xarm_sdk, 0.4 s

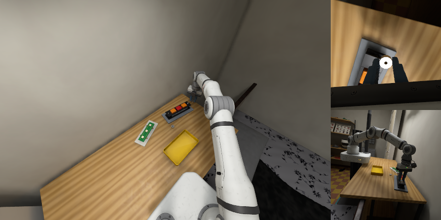R 606 505 982, 0 -1 -100, 27 -96 1, 25. Base. Head 45 50. Camera -22 204 1633, 46 45 -76, 71 -71 0
arm.set_servo_cartesian([606.4, 505.5, 982.2, 179.6, 0.4, 15.7])
arm.set_gripper_position(192)
base.move(0.0, 0.0, 0.0)
head.move(44.9, 49.9)

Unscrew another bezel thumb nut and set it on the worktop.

arm.set_servo_cartesian([643.4, 465.2, 917.1, 179.5, 0.2, -11.5])
arm.set_gripper_position(151)
base.move(0.2, 0.0, 0.0)
